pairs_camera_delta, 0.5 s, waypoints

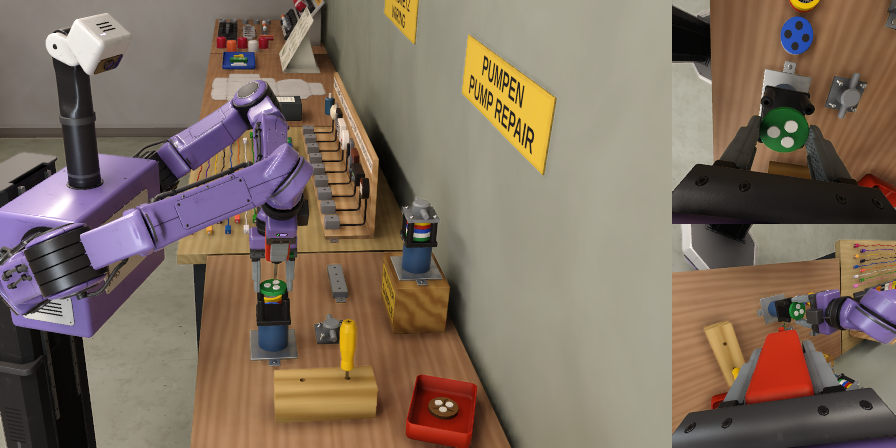R -102 31 1320, -11 51 85, -8 -86 51, 46. L -131 125 1565, -3 90 43, 99 -2 12, 56. Base. Camera 938, 4 -90 -43

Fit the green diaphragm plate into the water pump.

R: position x=+0 y=-1 z=+0 grip=-10 | L: position x=-3 y=+48 z=+24 rotation rx=-0.1 ry=+0.0 rz=+0.0 grip=-4
